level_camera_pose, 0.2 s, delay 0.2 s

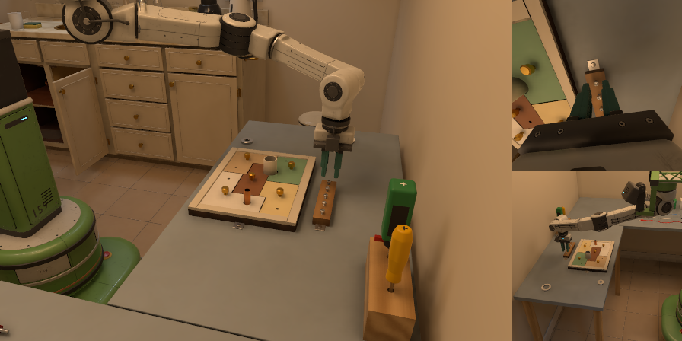R 194 500 902, 0 100 0, 97 0 -26, 22. Base. Camera 560, 0 48 88, 100 0 0
R548625476500600500597500474022 B500500500

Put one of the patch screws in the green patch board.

R548630476499600500597501474022
